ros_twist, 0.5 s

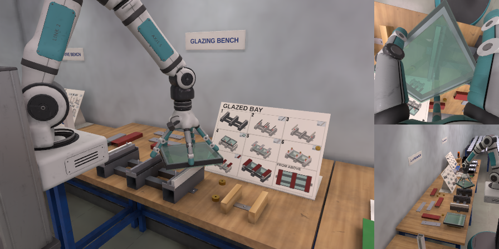R 399 -212 154, -1 0 -100, 68 73 -1, 158, tips 0 -95 145, 112 -36 130, 53 75 145, -53 75 145, -106 -34 135. Base. Camera -305 -687 512, 80 52 -30, 54 -84 -2

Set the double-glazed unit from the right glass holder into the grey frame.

twist: {linear: {x: -0.015, y: 0.149, z: -0.007}, angular: {x: 0.01, y: 0.00, z: 1.11}}
gripper: {position: 0.154}
thumb: {thumb_x: 0.000, thumb_y: 0.000, thumb_z: 0.000}
index: {index_x: 0.000, index_y: 0.000, index_z: 0.000}
middle: {middle_x: 0.000, middle_y: 0.000, middle_z: 0.000}
ring: {ring_x: 0.000, ring_y: 0.000, ring_z: 0.000}
little: {little_x: 0.000, little_y: 0.000, little_z: 0.000}
cmd_vel: {linear: {x: 0.000, y: 0.000}, angular: {z: 0.000}}
